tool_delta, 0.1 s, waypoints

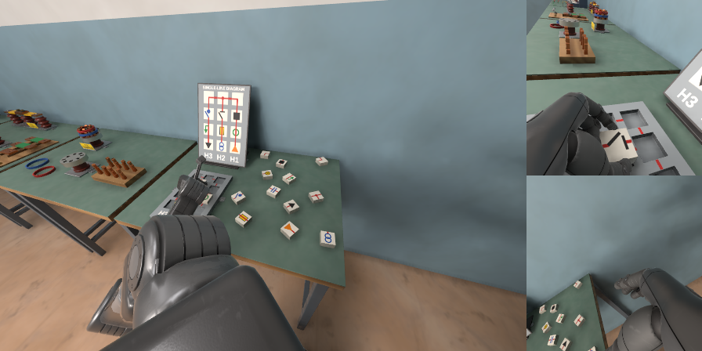R 413 173 106, -65 45 61, 74 20 64, 96, tips 15 -12 123, 21 106 124, 4 106 125, -13 107 122, -28 104 102. L -291 498 558, 15 70 69, 96 7 -29, 24, tips 15 -20 124, 15 -73 125, 6 -45 62, -10 -42 56, -22 -42 51. Base. Head 57 39. Camera 547, -2 64 76, 100 3 0

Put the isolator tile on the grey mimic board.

R500501500500500500500 L495501507499500501485t502481496i502519496m500500500r500500500l500500500 B500501500 E499500
